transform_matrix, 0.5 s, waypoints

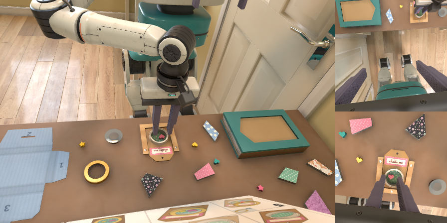R 511 -158 40, 0 0 -100, -9 -100 0, 29. L 319 20 310, 0 0 -100, 0 -100 0, 128. Camera 869 -306 509, -64 28 -71, 26 96 13
right matrix: 0.996 -0.093 -0.004 0.511 -0.093 -0.996 0.004 -0.158 -0.004 -0.004 -1.000 0.040; gripper: 0.029
left matrix: 1.000 0.001 0.000 0.319 0.001 -1.000 0.002 0.020 0.000 -0.002 -1.000 0.310; gripper: 0.128

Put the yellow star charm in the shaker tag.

right matrix: 0.995 -0.101 -0.002 0.505 -0.101 -0.995 0.004 -0.238 -0.002 -0.004 -1.000 0.081
